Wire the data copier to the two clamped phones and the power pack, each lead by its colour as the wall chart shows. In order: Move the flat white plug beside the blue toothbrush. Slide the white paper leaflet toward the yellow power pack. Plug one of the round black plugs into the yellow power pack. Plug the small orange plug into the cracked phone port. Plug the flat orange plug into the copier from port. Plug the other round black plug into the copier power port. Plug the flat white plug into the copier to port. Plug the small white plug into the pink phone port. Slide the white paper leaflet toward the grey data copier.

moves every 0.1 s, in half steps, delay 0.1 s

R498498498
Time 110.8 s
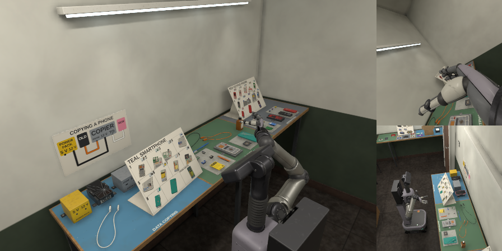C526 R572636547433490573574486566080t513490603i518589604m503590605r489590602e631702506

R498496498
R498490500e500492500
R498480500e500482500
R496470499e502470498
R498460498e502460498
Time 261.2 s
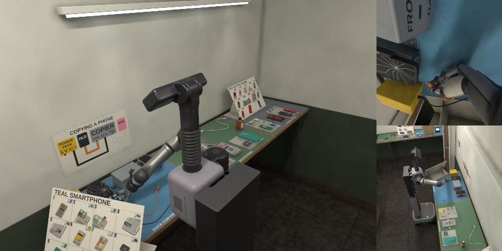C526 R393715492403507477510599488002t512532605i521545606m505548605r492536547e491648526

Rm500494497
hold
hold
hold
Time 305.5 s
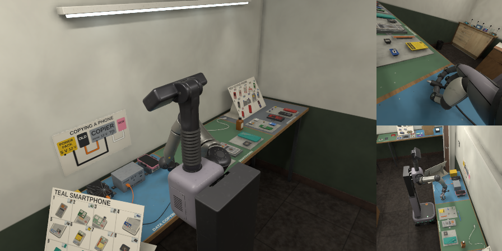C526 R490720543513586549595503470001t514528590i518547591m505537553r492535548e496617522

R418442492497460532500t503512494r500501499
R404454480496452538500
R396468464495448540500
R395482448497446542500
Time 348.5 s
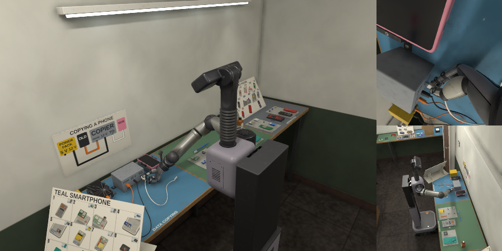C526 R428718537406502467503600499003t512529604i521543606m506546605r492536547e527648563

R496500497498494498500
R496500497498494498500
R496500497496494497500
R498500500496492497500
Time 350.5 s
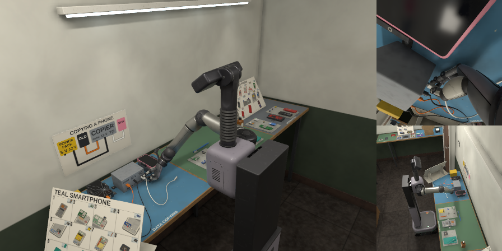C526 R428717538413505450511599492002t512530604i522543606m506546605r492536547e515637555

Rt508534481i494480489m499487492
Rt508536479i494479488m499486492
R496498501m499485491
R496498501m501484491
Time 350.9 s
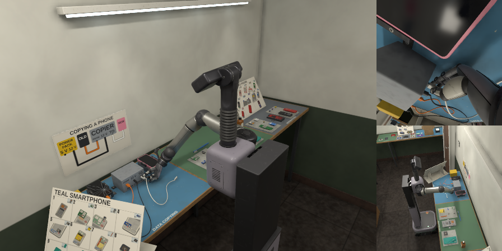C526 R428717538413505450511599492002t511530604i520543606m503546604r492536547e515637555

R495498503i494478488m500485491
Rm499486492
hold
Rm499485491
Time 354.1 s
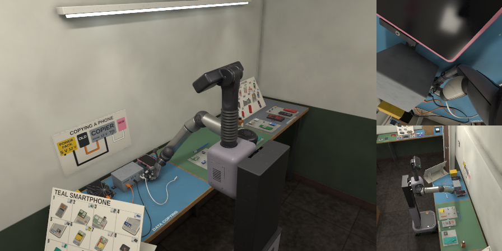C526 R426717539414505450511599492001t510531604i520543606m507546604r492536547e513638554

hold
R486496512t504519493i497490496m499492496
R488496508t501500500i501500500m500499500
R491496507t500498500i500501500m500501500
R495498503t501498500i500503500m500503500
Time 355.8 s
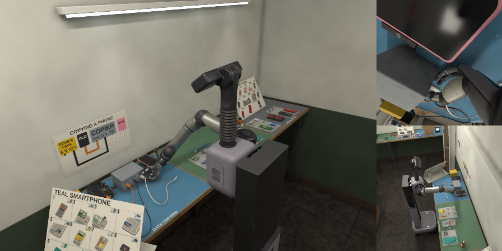C526 R427717540413505451510599492025t512520604i520559605m505558605r492534555e514637555

R555500489m500504500
R563500476
R558500471
R547500475
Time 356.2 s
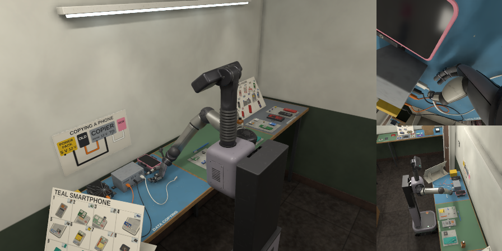C526 R436717538413505451510599492026t513520604i520558605m505559605r492534555e521635559

R527500484
R514502490
hold
Rm500502500
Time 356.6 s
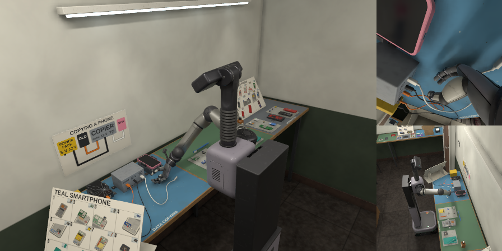C526 R441716536413505451510599492026t513520604i520558605m505560605r492534555e526635562

hold
Rm500502500
hold
Rm500502500
hold
Rm500501500
R501500496
R503492496
R505478493
R510452489500500500500
R515428484m500499500
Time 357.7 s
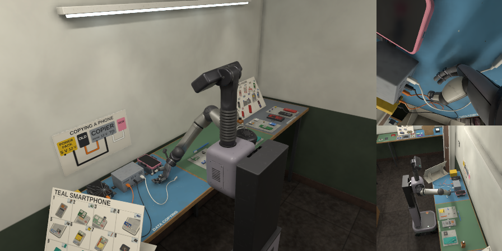C526 R441715535413505451510599492026t513520604i520558605m505560605r492534555e527634562

R519410481502504498500
R524406480505512497500
R525420482511524496500
R529442487515536492500
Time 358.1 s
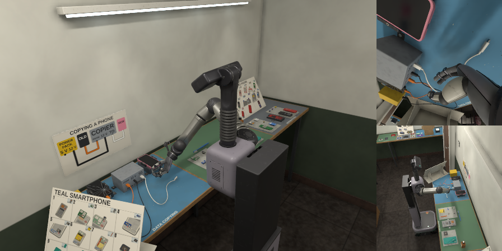C526 R444701533412507453511599493026t513520604i520558605m505559605r492534555e532621561

R530464493518548487500
R529480499521556481500
R528490501522558477500
R526494500521560473500
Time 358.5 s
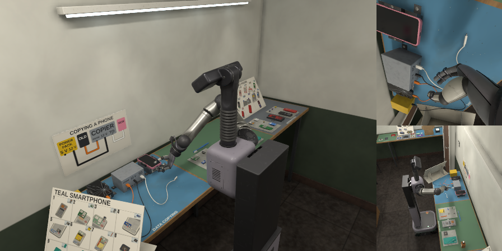C526 R449694532404517479517598499026t513520604i520558605m505559605r492534555e541619564

R524496500518558466500
R522498502513556462500
R522502502507554457500
R522506504504552452500
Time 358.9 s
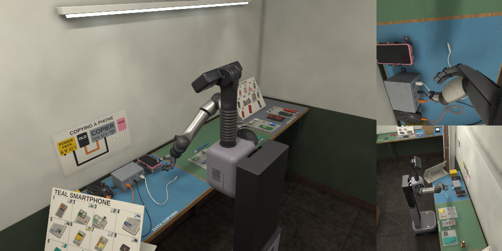C526 R454694534408535516536593501026t513520604i520558605m505559605r492534555e535615560

R521508506499546447500
R521512506493542444500
R521516506487538443500
R519520505481534442500
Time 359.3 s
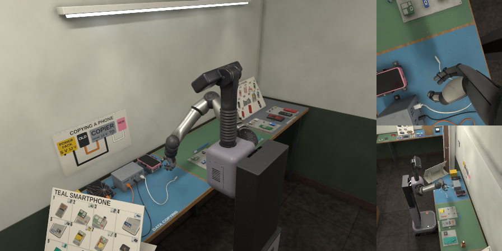C526 R459696536431561540561578487026t513520604i520558605m505559605r492534555e525612553

R519522507475528441500
R519524509471524442500
R518526511467520444500
R518528513465516445500
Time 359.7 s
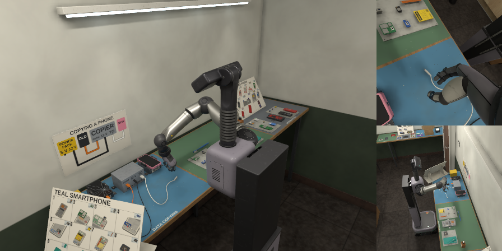C526 R464701538470587539581544462026t513520604i520558605m505559605r492534555e516622552

R516528511464512449500
R514526511467508456500
R511518506475504467500
R508512503483502479500
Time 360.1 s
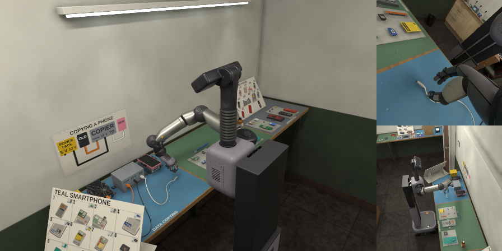C526 R467706540498598521586512451026t513520604i520558605m505559605r492534555e512631551

R506506501
hold
R502500498500500500500
R500498498500500500500
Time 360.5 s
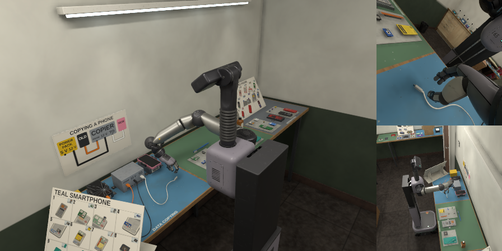C526 R469708540508599514587500450026t513520604i520558605m505559605r492534555e510635550

hold
hold
R502508500t500501500i500499500m500499500
R506518503500498500500t500504499i499497499m500498499
R511536506500496500500t500501500i500499500m500499500
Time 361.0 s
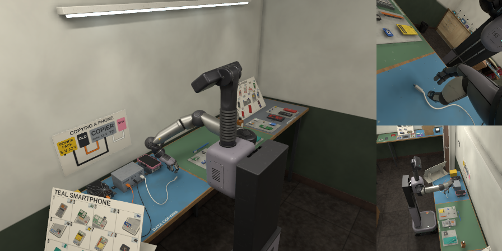C526 R469709540508599513587500450024t513521604i520557605m505558605r492534555e510636551

R513550508500494500500t500504499i500497499m500498499
R515556509t501509498i499495499m500496499r500500498
R511554508500496500500t500499501i500501501m500500501r500500501
R509546506i500503501m500502501r500500501
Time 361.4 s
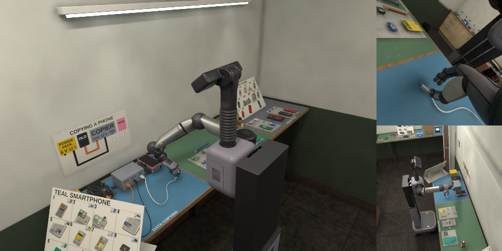C526 R471717542508599513588500452015t513527603i519553604m505555604r492534554e510639551

R506538503502498500500r500500501
R502528500m500501500
R500518500
Rt500499500
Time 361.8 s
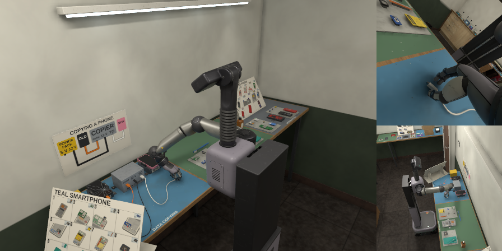C526 R472724543508599514588500453023t513522605i520557605m505558605r492534556e509644551

hold
hold
R500502498t500505500i500495500m500496501
R500504498
Rt500505500i500494500m500496500
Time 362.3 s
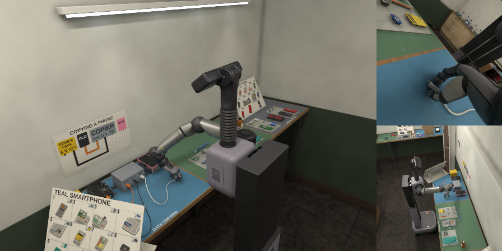C526 R472725543508599514589500454019t513523605i520555606m505556605r492534556e509644550

Rt500505500i500494500m500495500
Rt500505500i500494500m500495500
Rt500505500i500494500m500495500
Rt500505500i500494500m500496501
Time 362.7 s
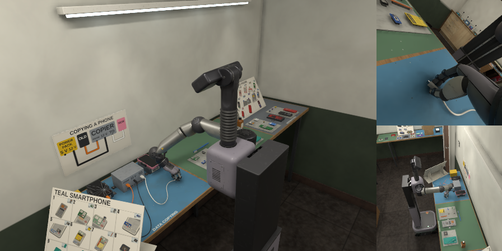C526 R472725543508599514589500454009t513529605i520549606m506553605r492534556e509645550

Rt500500499i500498499m500496500
Rm500496501
Rm500495500
hold
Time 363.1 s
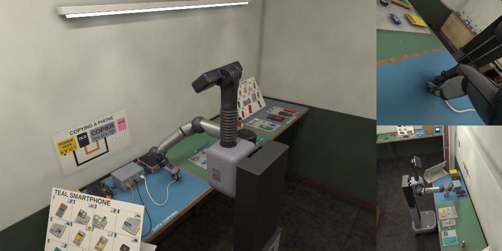C526 R472725543508599514589500454005t512529605i520546606m506548605r492534556e509645550

Rt500500501
Rt500504499i499498499m499500500
Rt501510497i499496499m499498499r500500498
Rt501511496i499496499
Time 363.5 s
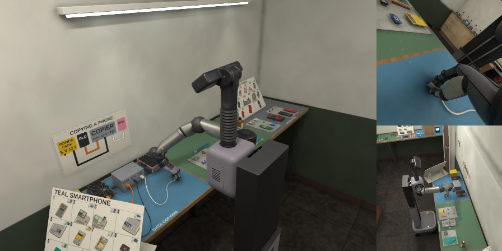C526 R472725543508599514589500454005t513528605i520546605m506546605r492534556e509645550

Ri499495498m500497499r500500497
hold
R498500500t501512496i498493497m500494498r500500498
R498494500t501514495i498492497m499494498r500500498
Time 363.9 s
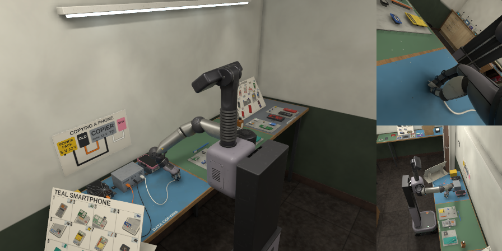C526 R472725543507599514589500454003t513530604i520545605m506546604r492534552e509645550

R500480500r500500498
R500462500500500502500t501512496i499494498m499495498r500500498
R500448498501496508500t501509497i499495498m500496498r500500498
R498440498501494516500r500500498
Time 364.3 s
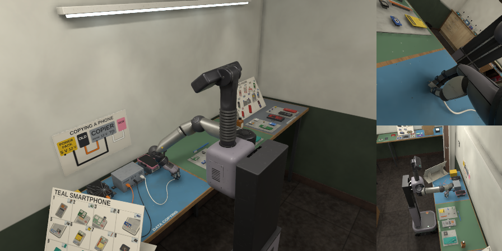C526 R472721543507599514589501454002t512530604i519545605m505546605r492534550e510641552

R498446500502488527500r500501498
R495454503502484539500
R493464503502478551500t501511496i499494498
R491472503502476559500t501513496m500495498r500501499
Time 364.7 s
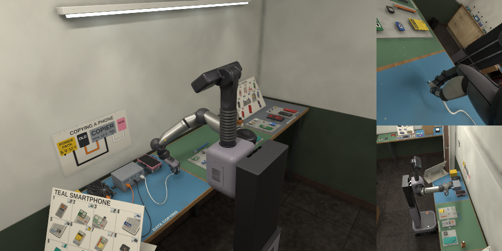C526 R470712544487598515590518461002t512530604i519545605m505546605r492535548e519631557

R491478503502474561500t501514495i499492497
R491484503504474561500m499494497
R491488505504474561500m499493497e585492535
R491490505504474563500e588504533
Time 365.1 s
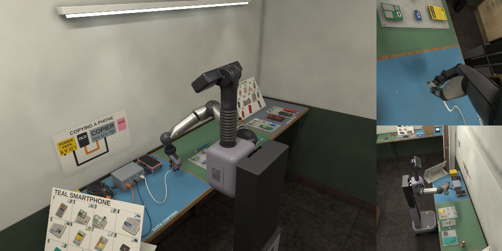C526 R468708544450586512582551475002t512531604i520545605m505546605r492536547e533626563

R489494506502472563500t501509497i499495498m500495498
R489496506502472563500
R489500504504474561500t501511496
R487502504504474563500t502513496i498494498m499494497
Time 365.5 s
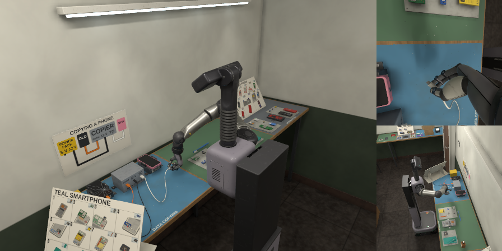C526 R465707546423564503563577487002t512530604i520545605m506546605r492536547e545628567

R487506504504474563500t502515495i498493497m499493496
R485510508504474563500
R484518510502476559500t502514495
R480524513504478551500
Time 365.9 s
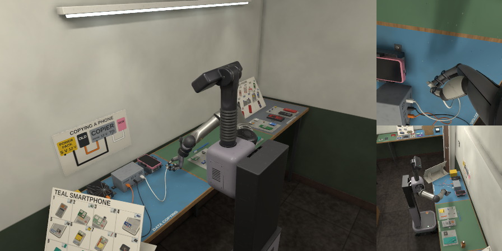C526 R462706546405530490530595496002t512530604i520545605m506546605r492536547e557636570

R479532515503482541500
R477538518503488529500
R481536517501494516500
R484526513
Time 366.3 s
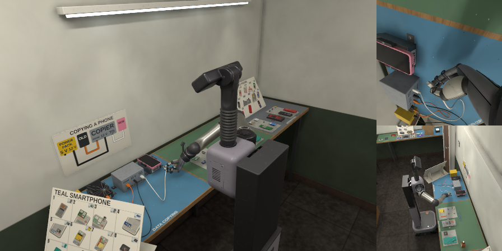C526 R458711549402502478502600500002t512530604i520544605m506546605r492536547e562650570

R488516508t501510497i499495498m499496498
hold
R498502502500500500500
hold
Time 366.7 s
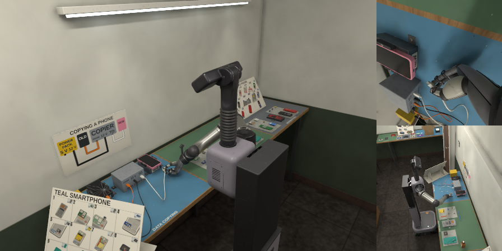C526 R456714550402500478500600500002t512530604i520545605m505546605r492536547e560651570

R500498498
hold
hold
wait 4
R490504500496494497500t502514495i498493497m500494497
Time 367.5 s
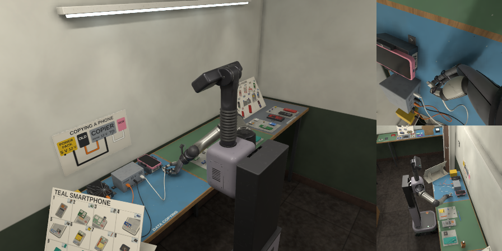C526 R456714551403500478500600500002t512530604i520545605m505546605r492536547e560651570

R482506509497488495500
R473508516495484495500t502515494i498492497m500493497
R474506522497486493500
R483502519e433444487
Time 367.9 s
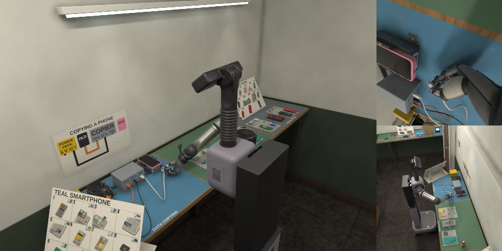C526 R454715552404501472502600498002t512530604i520544605m505546605r492536547e552644570

Re467470492
hold
hold
hold
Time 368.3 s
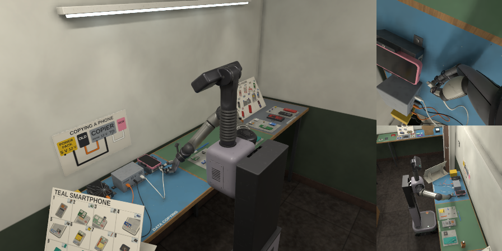C526 R451716554405503469504600497002t512531604i520544605m506546605r492536547e544637569

hold
hold
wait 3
R495502507506486503500
R491504519510472504500
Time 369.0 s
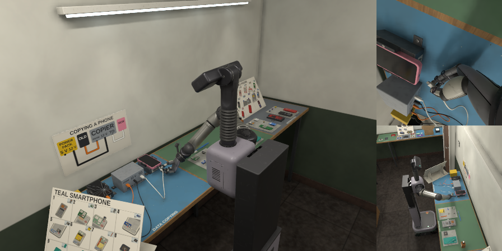C526 R452716554405503468504600497002t512531604i520544605m506546605r492536547e543637569

R486506524513460504500
R486504524513462504500
R489504518510472504500
R492500513
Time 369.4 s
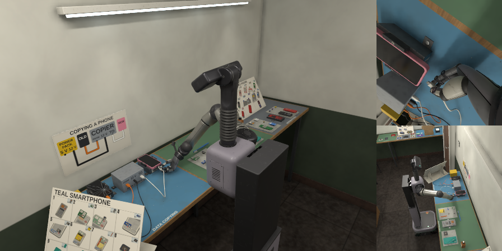C526 R449717558414503449501600505002t512531604i520544605m506546605r492536547e533634565

R493500505502496500500
R496498501
R496500501
R496498501
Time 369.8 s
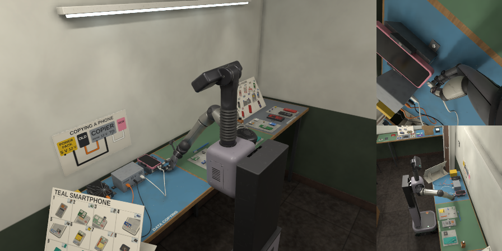C526 R449717559416504446500600506002t512531604i520544605m506546605r492536547e531635565

R496500499498498500500
R496498497498494498500
R494500497496492497500t503515494i498492496m499492496
R494500499497492495500t503514495m499493496
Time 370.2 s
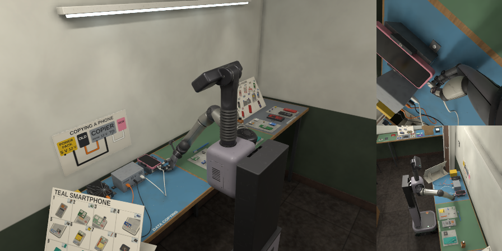C526 R448718560417504445501600505002t512531604i520544605m506546605r492536547e530635564

R496498499495490495500t503515495i497491496m499492496
R498496502495488495500t504517494m499491496
R497496504495488495500t504520492i498490496m499491495
R497498504495488495500t504521492m499490495
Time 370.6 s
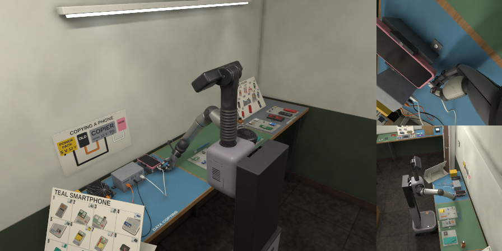C526 R448718560420504440503600503002t512530604i519544605m506546605r492536547e527635563

R497496504495488495500i498489495
R497496506493488495500
R497496506497490495500
R497496504498496498500
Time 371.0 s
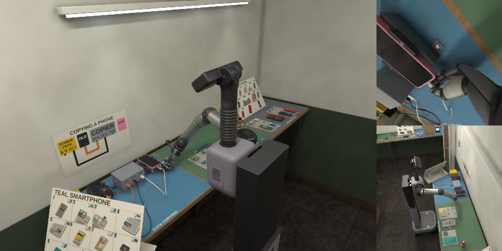C526 R448717560425504433507600499001t512531604i521544605m507546605r492536547e524637561

R497494504
hold
R495496503
Rt505520491m498490494
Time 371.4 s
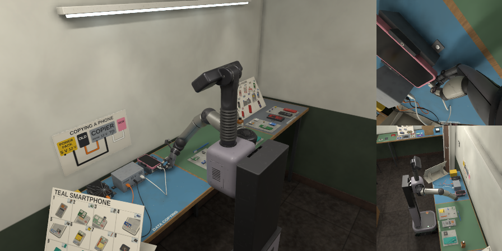C526 R448717560427505432508600498001t512531604i521544605m507546605r492536547e523637561

R493498503
hold
hold
hold
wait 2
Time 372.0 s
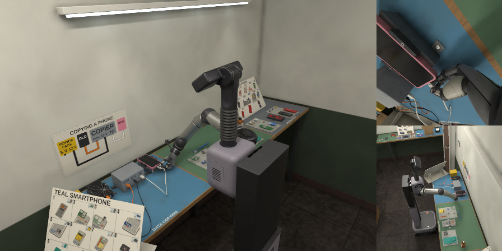C526 R448717560427505432508600498001t512531604i521544605m506546605r492536547e523638561

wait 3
R493496503t507529485i495484492m498486492
Rt508531483i495483491m498485491
R493496505m498484491
Rt508531483
Rm499485491
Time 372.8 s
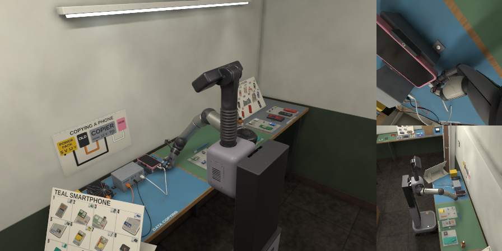C526 R448717561427505432508600498001t512531604i519544605m505545605r492536547e523637561

R493498505
hold
hold
R491498505
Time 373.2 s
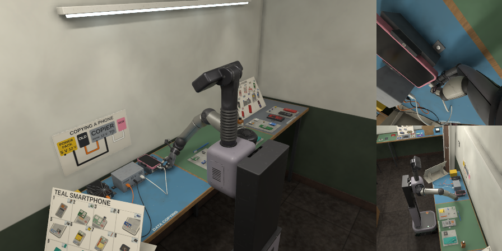C526 R448717561427505432508600499001t512531604i518544605m505545605r492536547e523638561

hold
hold
R491498507
hold
hold
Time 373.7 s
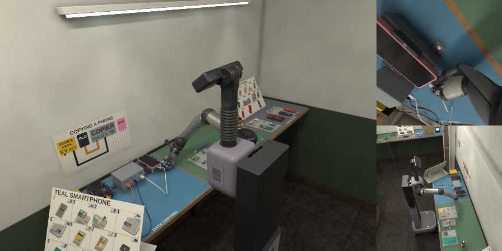C526 R448717561427505432508600498001t512531604i518544605m505545605r492536547e522638560

hold
R491498507
hold
hold
R490498509
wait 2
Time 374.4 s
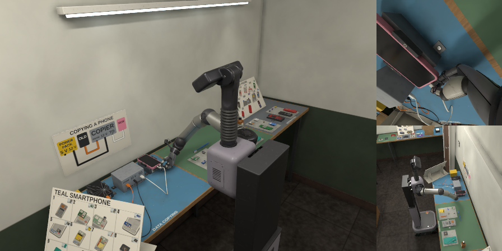C526 R448717561427505431508600498001t512531604i518544605m505545605r492536547e522638560

R491498507
hold
hold
R488498508
R486498510
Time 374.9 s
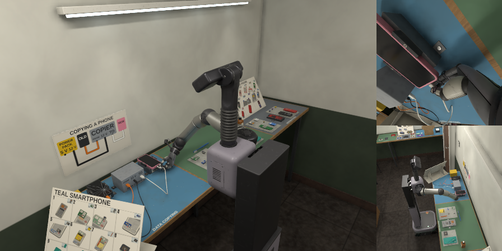C526 R448717561427505431508600498001t511531604i518544605m505545605r492536547e522638560

R486498512
R484496513
R486498512
R486496514
